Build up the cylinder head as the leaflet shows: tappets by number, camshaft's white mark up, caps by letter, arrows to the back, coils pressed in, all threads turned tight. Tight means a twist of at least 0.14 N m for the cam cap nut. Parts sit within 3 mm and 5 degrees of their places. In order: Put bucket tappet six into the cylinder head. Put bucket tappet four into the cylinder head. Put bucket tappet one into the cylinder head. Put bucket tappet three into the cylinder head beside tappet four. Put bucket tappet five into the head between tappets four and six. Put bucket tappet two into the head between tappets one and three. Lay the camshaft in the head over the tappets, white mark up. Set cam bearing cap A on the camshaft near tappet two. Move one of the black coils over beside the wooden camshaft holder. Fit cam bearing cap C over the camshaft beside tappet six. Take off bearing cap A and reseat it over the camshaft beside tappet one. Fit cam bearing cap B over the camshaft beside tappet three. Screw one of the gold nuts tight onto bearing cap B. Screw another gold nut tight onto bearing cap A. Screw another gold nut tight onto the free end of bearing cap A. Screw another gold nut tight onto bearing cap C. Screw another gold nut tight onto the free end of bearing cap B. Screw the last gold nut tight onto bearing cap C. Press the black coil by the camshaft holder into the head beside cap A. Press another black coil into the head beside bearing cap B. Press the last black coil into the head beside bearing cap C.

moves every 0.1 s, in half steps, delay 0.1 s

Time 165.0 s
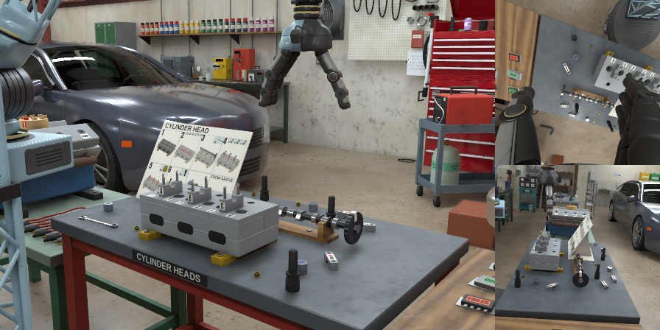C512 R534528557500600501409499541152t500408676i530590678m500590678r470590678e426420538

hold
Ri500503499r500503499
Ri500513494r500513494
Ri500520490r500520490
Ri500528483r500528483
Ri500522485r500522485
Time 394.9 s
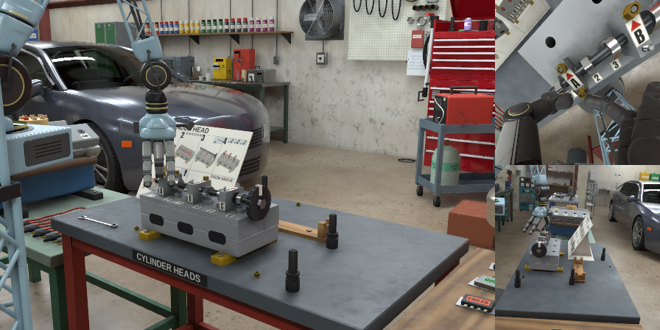C512 R438586612500600504516504401016t500481658i530622659m500520661r470625657e400409592

R555500502m500499500
R553500530
R511502537t500507498
R463500532t500503499
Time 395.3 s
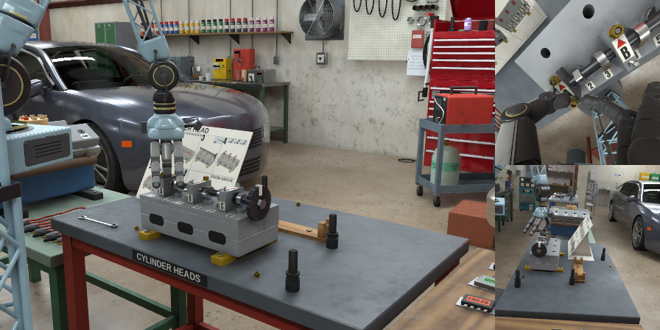C512 R447586611500600504516504401016t500478658i530622659m500517660r470625657e403410593

R444498499t500501500
R450500468
R492500460m500492497
R535500469m500498499
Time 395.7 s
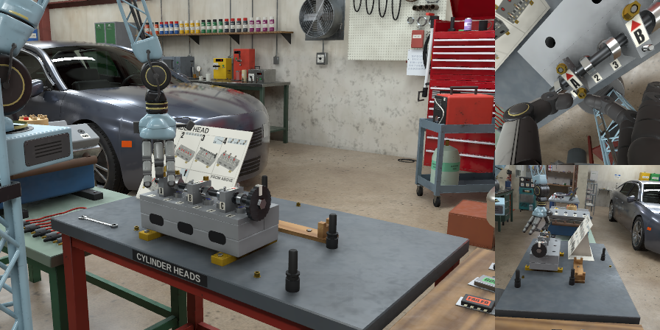C512 R438586612500600504516504401015t500481658i530622659m500519661r470625657e399409593

R554500500
R555500529
R511504537t500507497
R463502532t500503499
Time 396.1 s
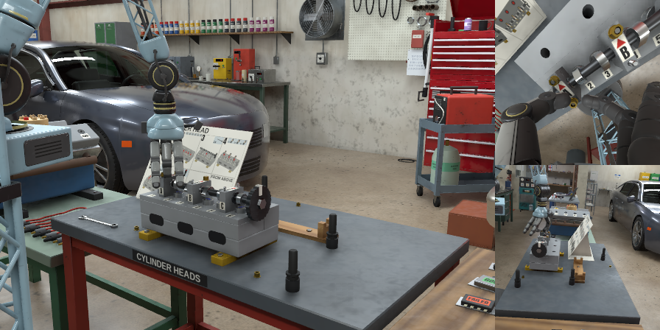C512 R445586610500600504516504401017t500477659i530622659m500517660r470625657e403410593

R444498501
R450498468
R492500460m500492497
R537500468t500499500m500497499e528502478
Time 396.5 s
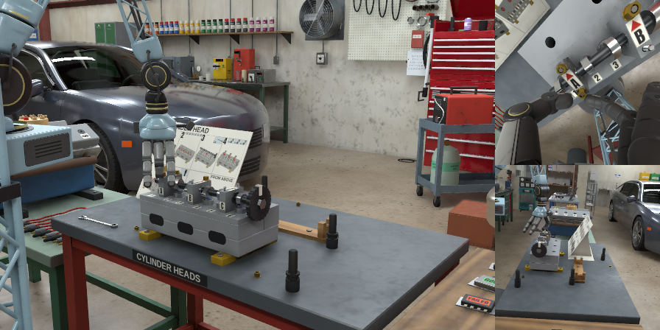C512 R438586612500600504516504401016t500481658i530622659m500520661r470625657e399409593

R555500502m500499500e527510498
R555500529t500504498
R511502537t500507497
R463500532t500503499
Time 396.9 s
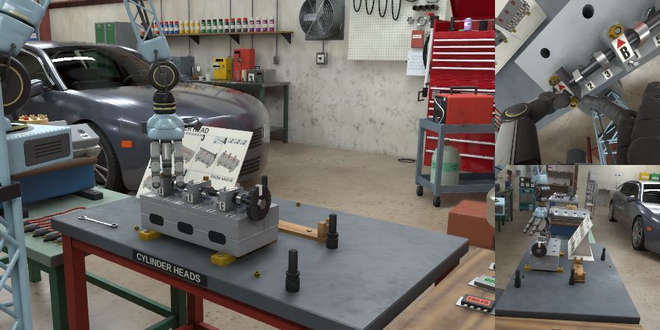C512 R447586611500600504516504401016t500478659i530622659m500517660r470625657e404410592

R451498501
R451502470
R464504476m500493497
Rm500497499
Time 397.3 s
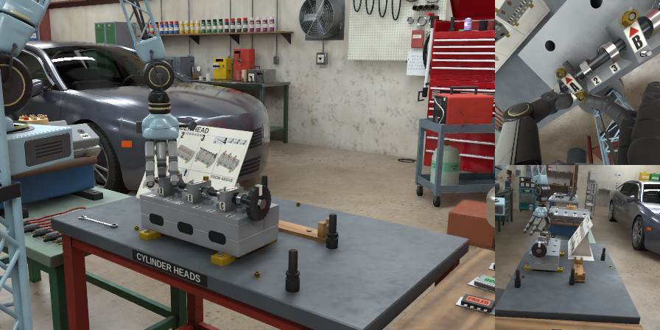C512 R440586612500600504516504401016t500480658i530622659m500520661r470625657e400409593

Rm500499500
R504500498
R501498497m500501500
hold
